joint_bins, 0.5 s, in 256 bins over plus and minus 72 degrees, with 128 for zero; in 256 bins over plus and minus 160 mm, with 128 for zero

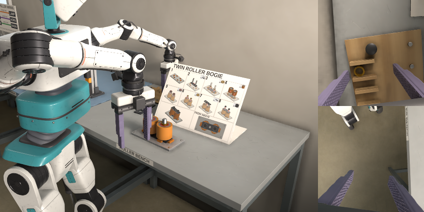R joints 119 32 -117 108 -69 73 -75, 421 -128 1003, 0 0 -100, 61 79 0, 83. L joints -56 94 22 48 -64 67 -59, 274 757 850, 0 -1 -100, -25 -97 0, 105. Torso joints 390. Base. Camera 779 -967 1519, -29 87 -40, 95 32 1

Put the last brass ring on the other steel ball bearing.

128 128 128 128 128 128 128 165 108 138 118 122 159 116 118 129 128 128 128 128
